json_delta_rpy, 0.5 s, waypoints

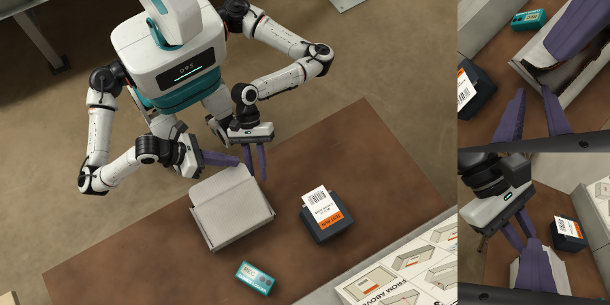R 492 -31 183, 38 75 -54, 91 -20 36, 0. L 540 20 87, 70 -25 -66, -57 -76 -31, 27. Base. Camera 863 -195 1330, -33 13 -93, 50 86 -5

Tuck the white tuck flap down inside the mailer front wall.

{"right": {"position": {"x": 5.5, "y": -0.1, "z": -43.9}, "rotation": {"roll": -0.4, "pitch": -1.3, "yaw": 0.0}}, "left": {"position": {"x": 1.5, "y": 3.2, "z": -7.0}, "rotation": {"roll": -3.4, "pitch": 2.0, "yaw": 4.4}}, "base": {"forward": -0.1, "left": 0.0, "turn_left": 0.0}}
